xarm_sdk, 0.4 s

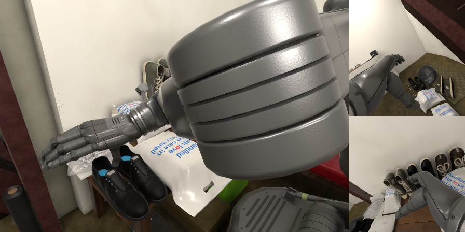R 570 -158 331, 27 85 -45, 95 -30 0, 96, tips 15 -12 123, 21 106 124, 4 106 125, -13 107 122, -28 104 102. L 416 562 250, 26 44 -86, -23 -84 -50, 96, tips 15 24 116, 21 -117 117, 4 -118 118, -12 -119 114, -29 -116 94. Camera 55 689 558, 58 -65 -49, -73 -69 5
right.set_servo_cartesian([569.6, -157.9, 330.9, -179.5, -63.3, 72.0])
right.set_gripper_position(850)
right.move_thumb(14.9, -12.0, 123.1)
right.move_index(21.1, 105.6, 124.2)
right.move_middle(3.9, 106.3, 125.3)
right.move_ring(-12.6, 106.7, 121.6)
right.move_little(-28.1, 104.3, 102.2)
left.set_servo_cartesian([416.3, 562.4, 250.3, -150.1, -6.9, -19.1])
left.set_gripper_position(850)
left.move_thumb(15.3, 24.1, 115.6)
left.move_index(20.8, -117.4, 116.9)
left.move_middle(3.9, -118.3, 118.3)
left.move_ring(-12.5, -119.0, 114.2)
left.move_little(-28.6, -115.6, 93.7)

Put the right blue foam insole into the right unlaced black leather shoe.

finish()
